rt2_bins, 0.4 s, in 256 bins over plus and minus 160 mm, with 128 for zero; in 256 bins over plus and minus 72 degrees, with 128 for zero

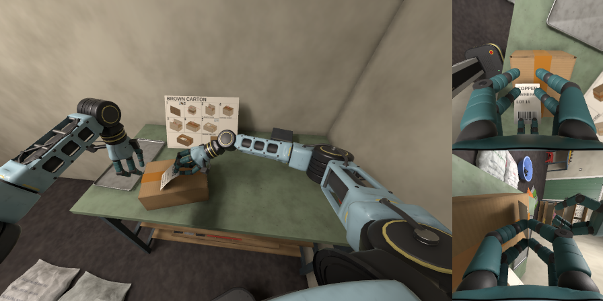R 554 -19 183, 19 87 -46, 10 45 89, 0, tips 18 -5 130, 19 7 130, -19 6 131, -19 -5 131. L 584 122 213, 0 0 -100, 98 -22 0, 23, tips 19 20 132, 19 -19 131, -19 -20 131, -19 19 131. Base. Head -23 43. Camera 132 -34 632, 67 -29 -68, -40 -92 0

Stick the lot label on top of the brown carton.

0 127 123 110 121 130 128 255 128 127 129 128 128 128 128 127 128 128 128 128 123 109 112 128 128 128 202 128 128 128 128 128 128 128 128 128 128 128 128 128 128 128 128 128
